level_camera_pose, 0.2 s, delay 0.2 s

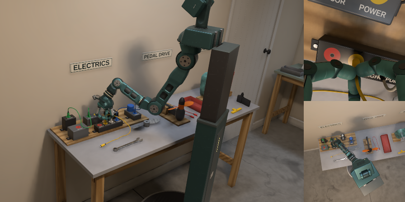R -206 901 1684, -1 100 0, 89 1 46, 2, tips 0 -6 135, 9 5 137, -9 5 137. Base. Camera 1773, 4 41 91, 100 -9 0
R449725671499600500589501546002t500500500i500500500m500500500 B500500500

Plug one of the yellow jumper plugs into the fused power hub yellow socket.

R448729671500600500589500546000t500507494i484491488m516491488
